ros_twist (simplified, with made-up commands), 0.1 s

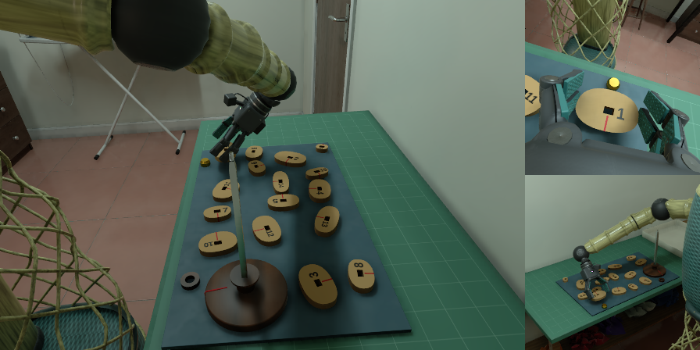R 592 203 65, -71 2 -71, 3 100 0, 91. Camera 653 -638 498, 5 84 -54, 99 -9 -5

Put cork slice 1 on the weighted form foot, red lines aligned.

twist: {linear: {x: 0.022, y: -0.128, z: 0.193}, angular: {x: -0.05, y: -0.03, z: -1.08}}
gripper: {position: 0.086}
